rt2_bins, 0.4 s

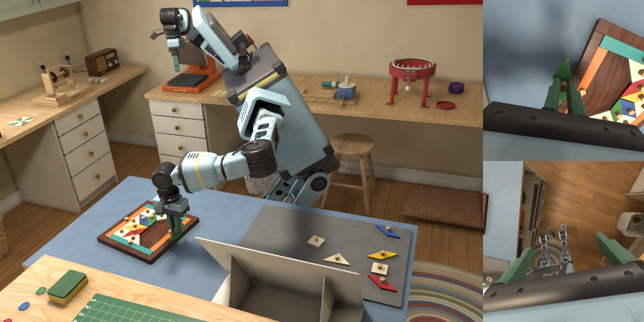R 390 -185 447, 0 0 -100, 0 -100 0, 110. L 439 507 83, -1 0 -100, 84 -54 -1, 13. Base. Camera 279 1712 971, -6 -87 -48, -99 11 -8

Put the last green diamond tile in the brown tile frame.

0 128 128 128 128 128 128 0 194 95 128 128 128 164 254 128 128 128
